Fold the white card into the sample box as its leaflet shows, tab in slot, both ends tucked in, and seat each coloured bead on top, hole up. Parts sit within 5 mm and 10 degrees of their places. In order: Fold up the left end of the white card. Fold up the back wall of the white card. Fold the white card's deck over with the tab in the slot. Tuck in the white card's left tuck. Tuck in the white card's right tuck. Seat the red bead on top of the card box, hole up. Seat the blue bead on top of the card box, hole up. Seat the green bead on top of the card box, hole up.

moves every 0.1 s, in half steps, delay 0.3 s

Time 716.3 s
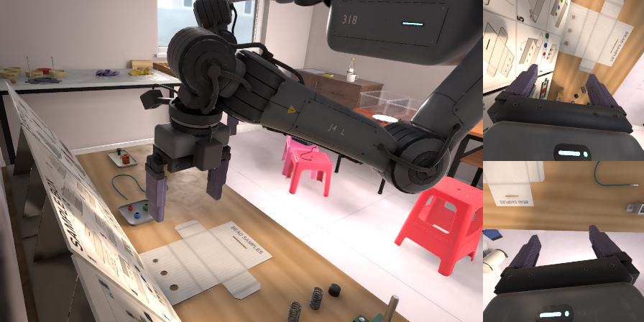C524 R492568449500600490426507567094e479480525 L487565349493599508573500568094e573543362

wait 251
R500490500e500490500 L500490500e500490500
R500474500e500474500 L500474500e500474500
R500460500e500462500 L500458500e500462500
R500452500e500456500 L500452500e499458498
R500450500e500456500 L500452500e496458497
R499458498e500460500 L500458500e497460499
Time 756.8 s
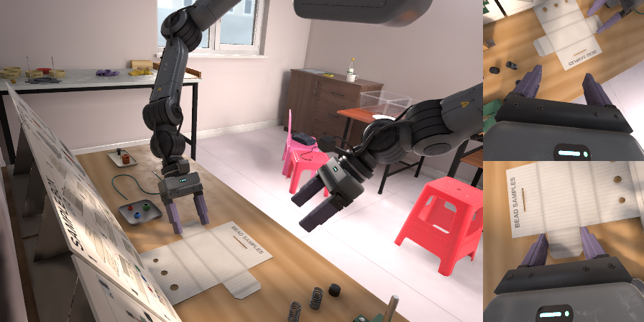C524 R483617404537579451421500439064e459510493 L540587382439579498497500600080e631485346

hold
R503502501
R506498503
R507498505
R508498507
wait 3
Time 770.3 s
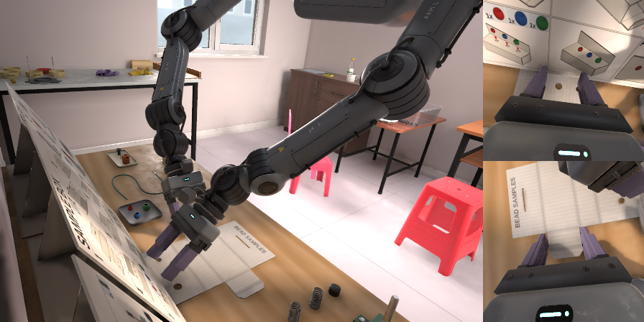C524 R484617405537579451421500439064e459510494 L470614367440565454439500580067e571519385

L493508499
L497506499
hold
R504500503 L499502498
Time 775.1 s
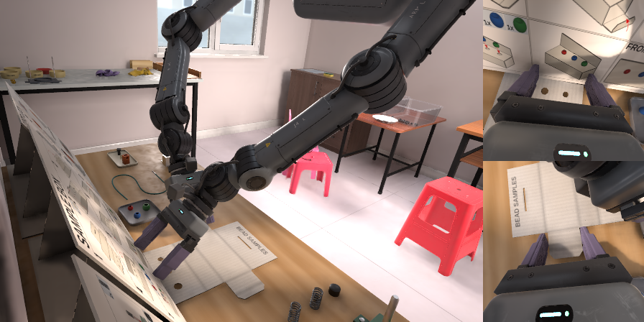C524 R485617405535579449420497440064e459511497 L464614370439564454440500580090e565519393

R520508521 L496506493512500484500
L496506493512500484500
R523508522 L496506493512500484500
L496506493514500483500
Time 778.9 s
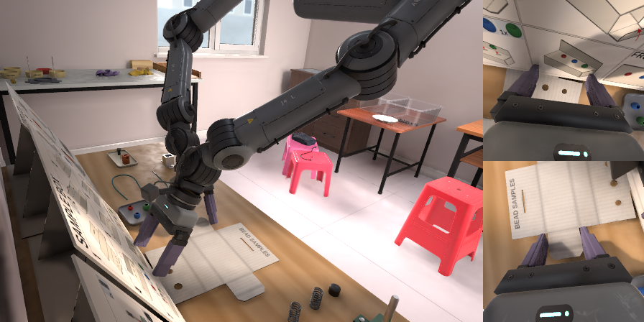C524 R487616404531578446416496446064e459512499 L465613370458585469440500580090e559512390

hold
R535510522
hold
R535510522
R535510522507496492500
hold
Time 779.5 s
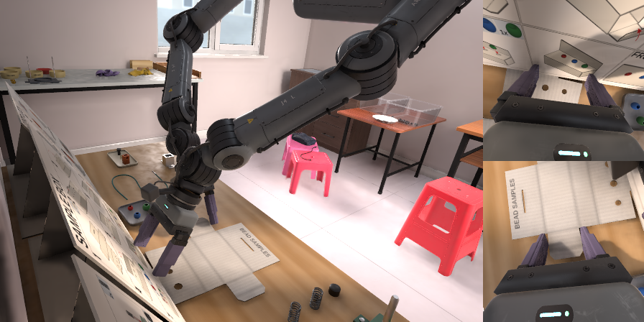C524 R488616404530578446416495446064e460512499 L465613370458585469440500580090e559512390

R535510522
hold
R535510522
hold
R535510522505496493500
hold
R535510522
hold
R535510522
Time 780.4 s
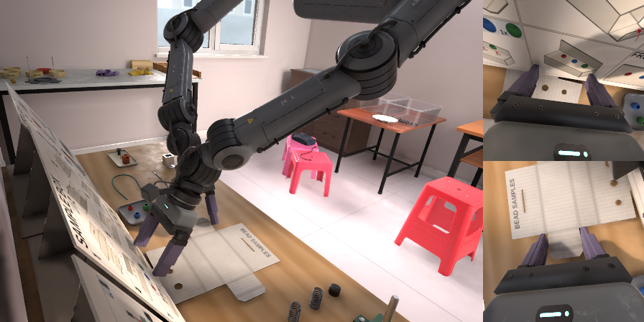C524 R488616404530578446415495447064e460512499 L465613370458585469440500580090e559512390

R535510522507496492500
hold
R537510521
hold
hold
R537510521505496493500
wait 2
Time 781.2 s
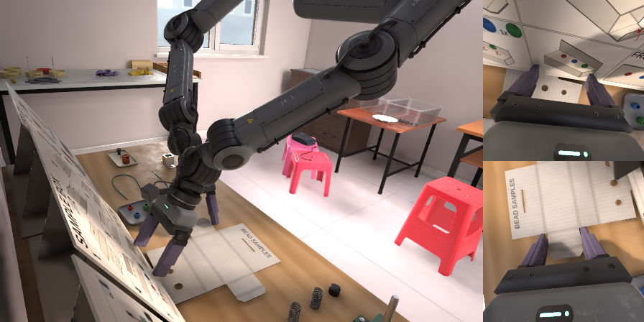C524 R488616404530578446415496447064e460512499 L465613370458585469440500580090e559512390

R537510521507496492500
hold
hold
R537510521505496493500
hold
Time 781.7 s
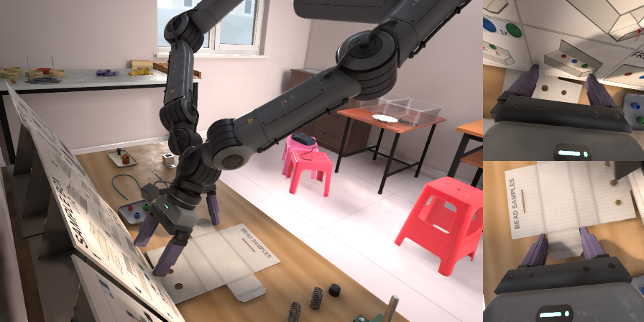C524 R489616404529579445415496448064e460513499 L465613370458585469440500580090e559512390

hold
hold
hold
hold
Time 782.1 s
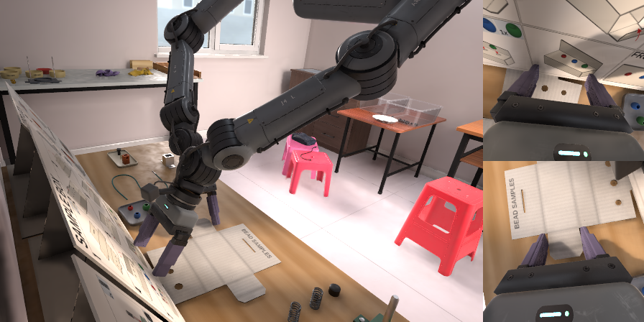C524 R489617404529579445415495448064e460513500 L465613370458585469440500580090e559512390

R537510521507496492500
hold
hold
R537508521505496493500
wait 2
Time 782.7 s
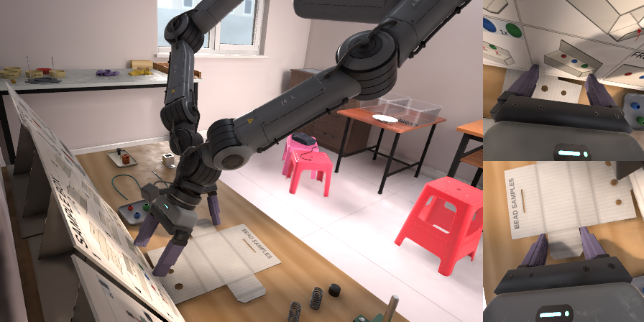C524 R489617404529579445414496449064e460513499 L465613370458585469440500580090e559512390

R537510521
hold
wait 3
R537508521
R535508522505496493500
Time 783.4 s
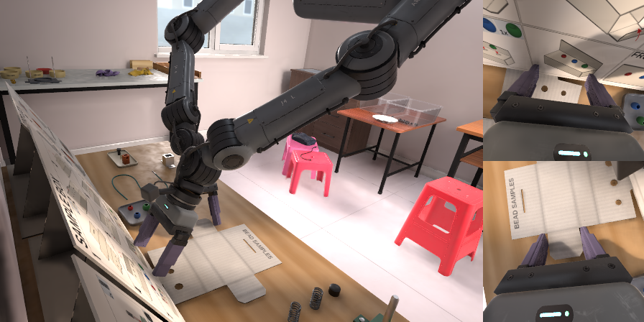C524 R489617404528579445414495449064e460513500 L465613370458585469440500580090e559512390

R535508522
hold
R532508521
R532508521
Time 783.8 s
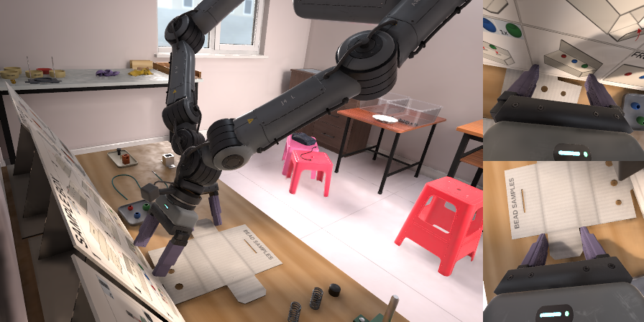C524 R490617404528579445414495450064e461513500 L465613370458585469440500580090e559512390

hold
hold
R529508520505496493500
R529506520
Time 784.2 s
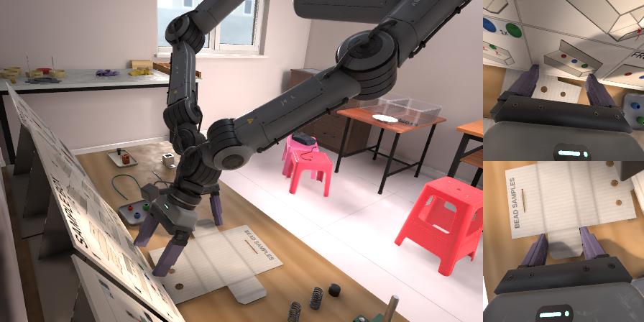C524 R490617404528578445413496450064e461513500 L465613370458585469440500580090e559512390

hold
hold
hold
hold
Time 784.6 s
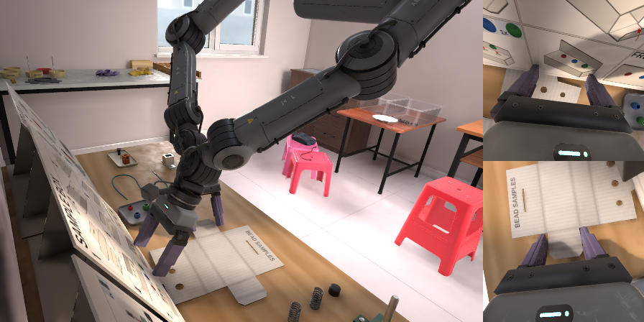C524 R491617404528578444413496450064e461514500 L465613370458585469440500580090e559512390

R525506521506496494500
hold
hold
hold
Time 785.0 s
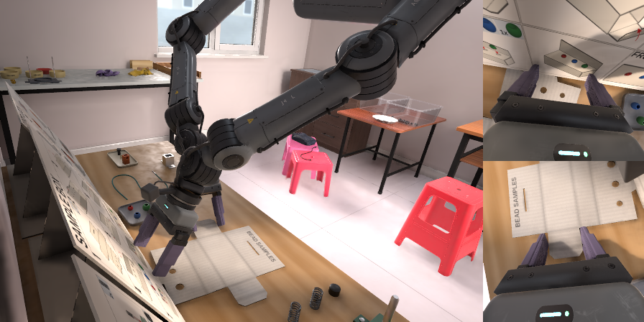C524 R492616404528578444413496450064e461514500 L465613370458585469440500580090e559512390

R521508522506496494500
hold
R506500506
hold
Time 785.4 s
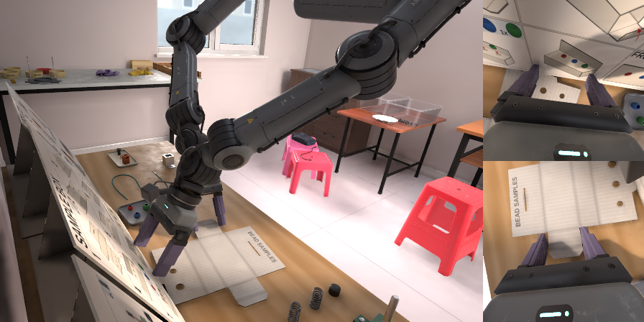C524 R492616404528578444413496451064e461514500 L465613370458585469440500580090e559512390

hold
hold
hold
R502502499500502500500
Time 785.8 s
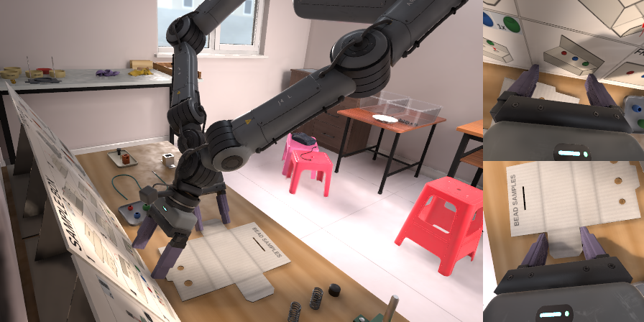C524 R495617407531579447414500449064e461514501 L464614370458585469439499579090e557512392

hold
hold
R500500500
hold
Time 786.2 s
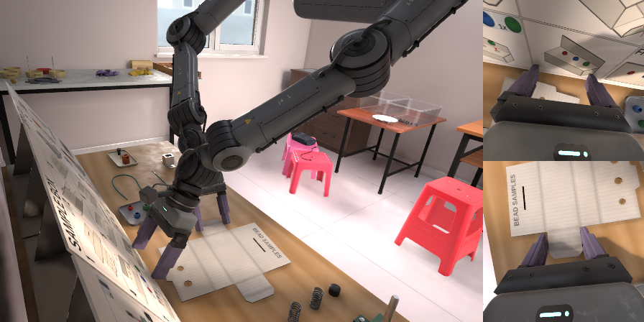C524 R495617406531579447413500450064e461514500 L464614370459585468439500579090e557511392

R501500502
hold
R502500499
hold
R502500499500502500500
hold
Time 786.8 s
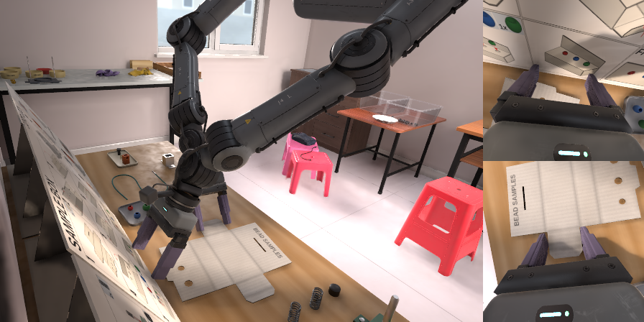C524 R496617407531579447413500450064e461514501 L464614369459585468439500579090e557511392

hold
R500502500
hold
hold
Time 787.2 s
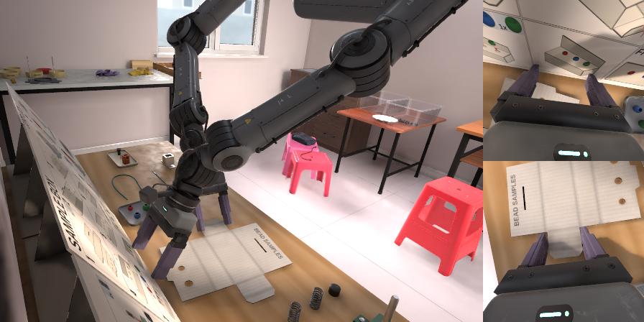C524 R496617406530579446413500451064e462514501 L464614370459585468439500579090e557511392

hold
R502500499
hold
R502500499500502500500
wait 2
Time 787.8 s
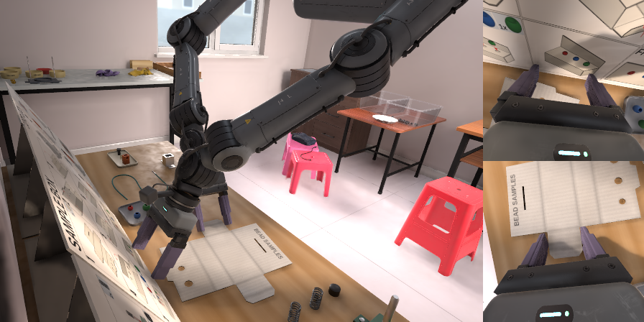C524 R496617406530579446413500451064e462514501 L464614370459585468439500579090e557511392

R501500502
hold
hold
hold
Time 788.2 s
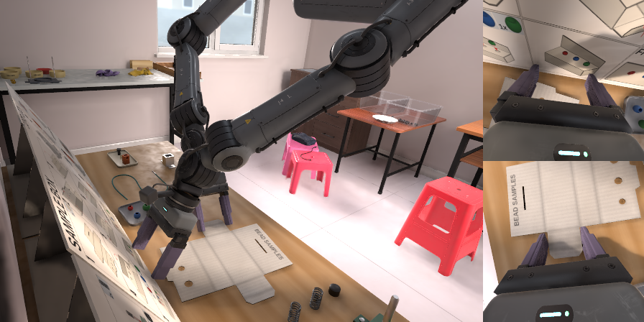C524 R496617406530579446413500452064e462515501 L464614369459585468439500579090e557511392

R514498508500518500500 L515486499502500499490
R528496519500538500500 L531468499
R545498523500550500500 L551460493500502500500
R547500524498558501500 L559456491498504501500
R547500520498562501500 L568452488499512503500
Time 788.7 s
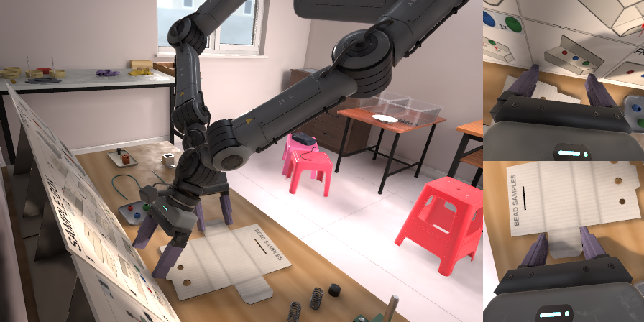C524 R497617407526579445410500457064e462515503 L465613370459586469439499579090e559512389

R548500513500564500500 L580450488499522503500
R548500504500564500500 L592454489499526503500
R544500501498562501500 L596456496498526505500
R537502500499554503500 L599464505498526505500
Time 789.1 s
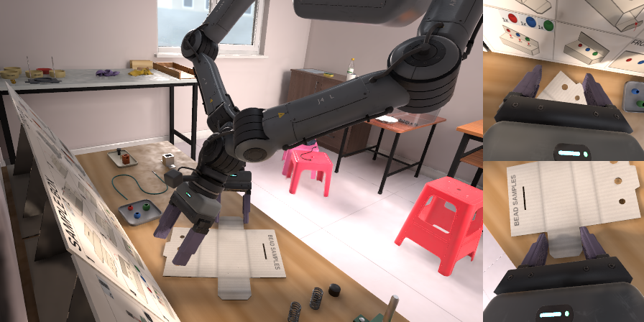C524 R507617412501579439400500498064e472523513 L477603368457585470443499582080e577511370

R529504498501544502500 L600470512500528504500
R514502497500524500500 L599474519500528504500
R505500497500508500500 L599478523498526505500
L596484534498526505500
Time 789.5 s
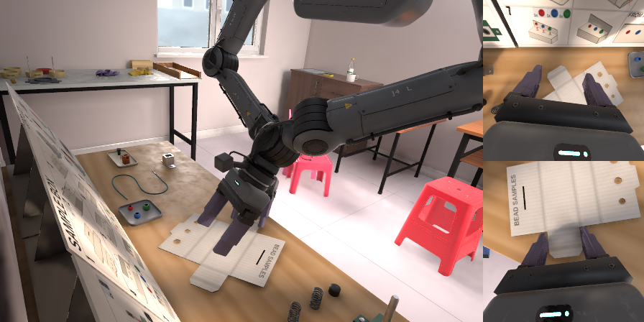C524 R517617413474579444409500542064e490533510 L499593367449583478460499592080e601504355

L594490538498526505500
L584494536499522503500
L570498537499520503500
R497500499 L556500531500516504500
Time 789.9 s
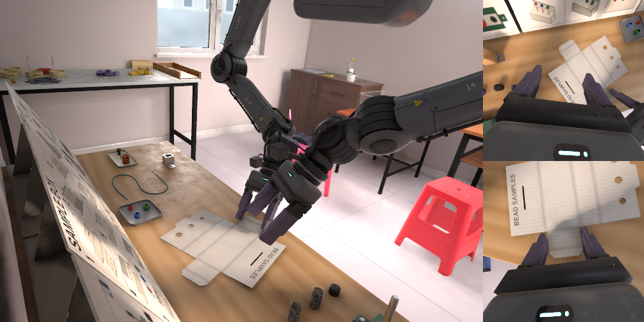C524 R518617413468579448415500552064e495535507 L521588372442581489479499598080e623496349

L544500526499512503500
L524500514
L506500503500502500500
hold
